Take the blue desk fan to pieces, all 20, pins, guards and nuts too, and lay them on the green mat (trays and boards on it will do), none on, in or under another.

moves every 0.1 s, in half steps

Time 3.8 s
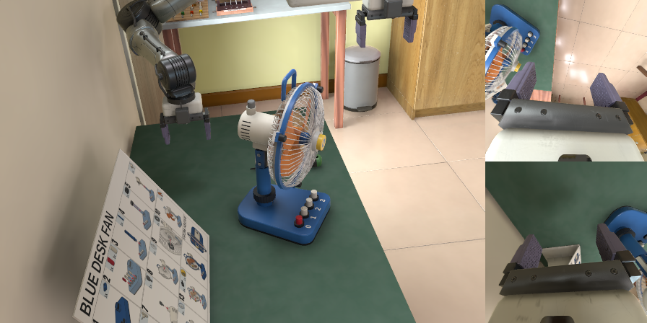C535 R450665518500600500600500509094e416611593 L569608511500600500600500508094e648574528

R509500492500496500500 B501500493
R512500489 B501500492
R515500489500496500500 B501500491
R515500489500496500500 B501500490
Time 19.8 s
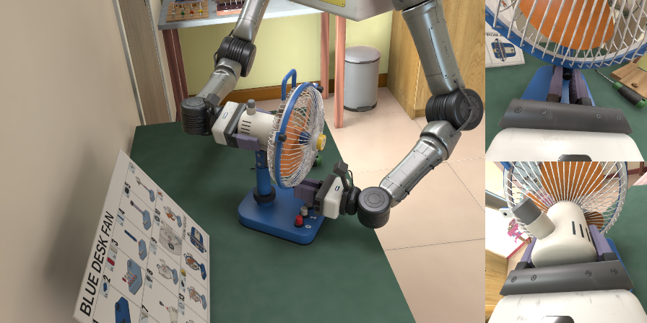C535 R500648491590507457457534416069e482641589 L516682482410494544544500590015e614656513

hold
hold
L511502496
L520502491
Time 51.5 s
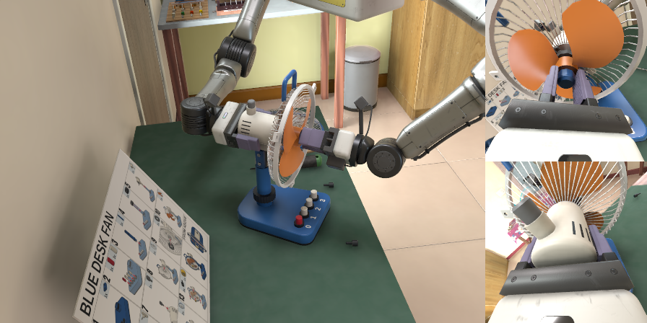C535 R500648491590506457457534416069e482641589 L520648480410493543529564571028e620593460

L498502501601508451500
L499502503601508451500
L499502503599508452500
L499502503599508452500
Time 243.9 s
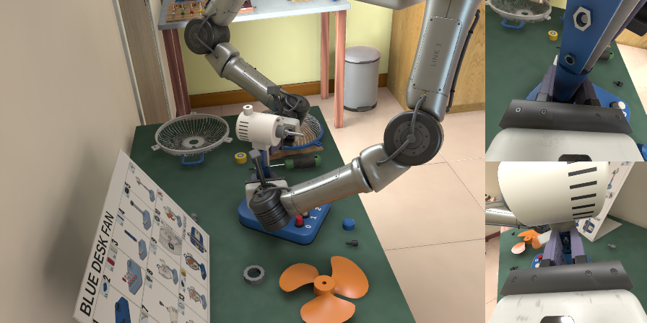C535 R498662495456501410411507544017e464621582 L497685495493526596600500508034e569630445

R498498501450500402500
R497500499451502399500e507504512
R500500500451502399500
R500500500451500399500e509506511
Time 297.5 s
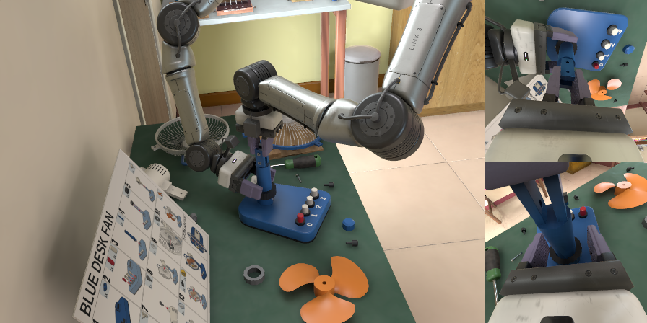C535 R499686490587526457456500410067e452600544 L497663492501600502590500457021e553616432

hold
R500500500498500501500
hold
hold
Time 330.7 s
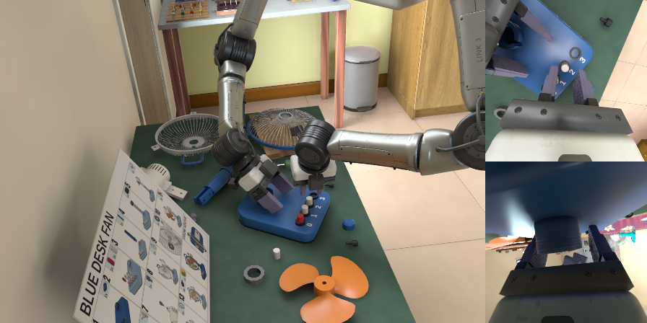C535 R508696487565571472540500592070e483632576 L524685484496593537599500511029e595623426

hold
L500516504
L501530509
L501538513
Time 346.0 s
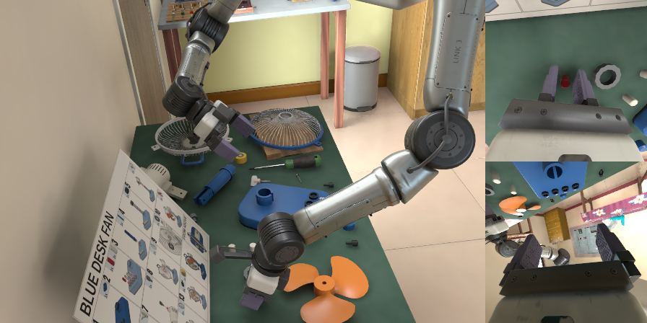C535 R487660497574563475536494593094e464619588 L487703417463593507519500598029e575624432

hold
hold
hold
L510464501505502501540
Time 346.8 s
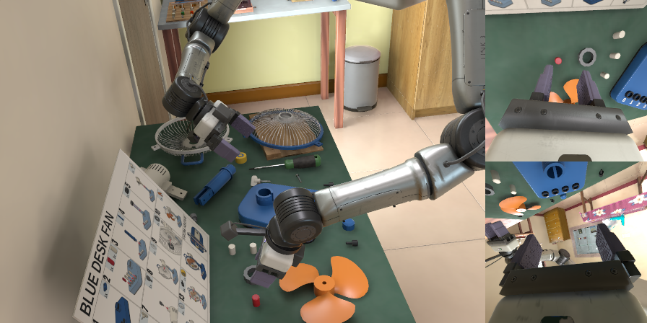C535 R487660496574563475536494593094e464619588 L495682419461590520519486597048e589621424

L550396506524496498540
L540416505520492495540
L530440504518492492533
L515468503
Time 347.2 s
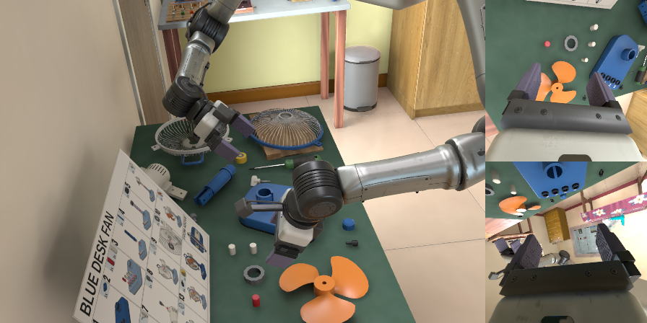C535 R487660497574563475536494593094e464619588 L503667419463588530514473595083e599616418

L505488501503498498500
hold
hold
hold
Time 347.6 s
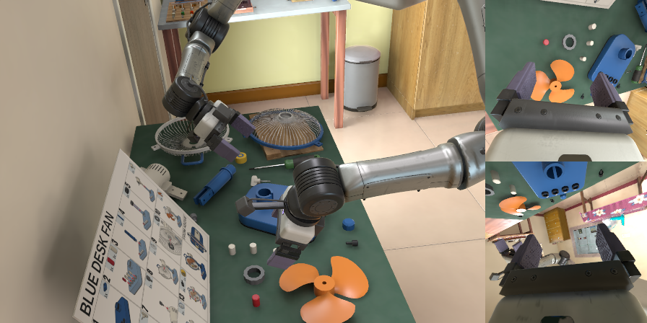C535 R487660497574563475536494593094e464619588 L503666420464588530513473595094e600615418

hold
hold
hold
hold
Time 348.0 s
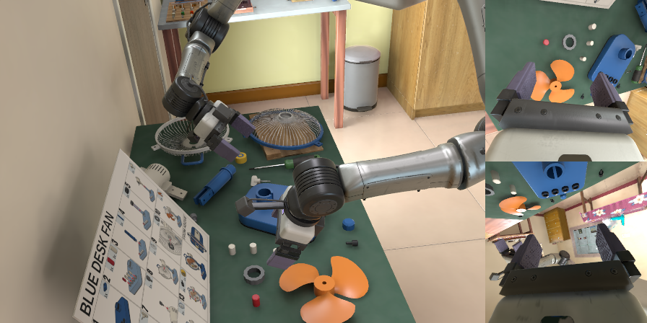C535 R487660497574563475536494593094e464619588 L503666420464588530513473595094e600615418

hold
hold
hold
hold
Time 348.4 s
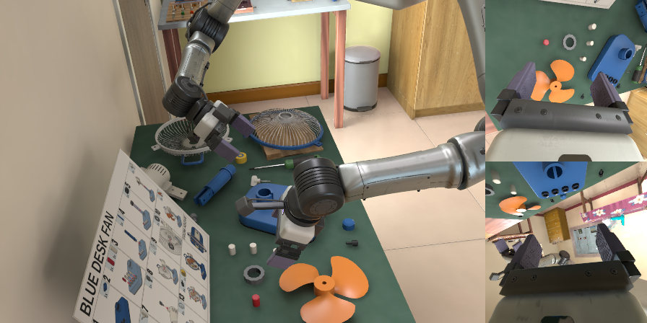C535 R487660497574563475536494593094e464619588 L503666420464588530513473595094e600615418

done
